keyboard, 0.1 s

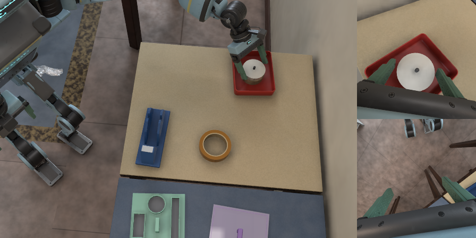R -433 923 402, 0 100 0, 63 0 78, 110. L 273 1110 722, 42 76 -49, -76 1 -65, 91. Base. Camera 1159, 1 90 43, 100 -1 0

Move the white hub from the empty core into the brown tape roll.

L> x19
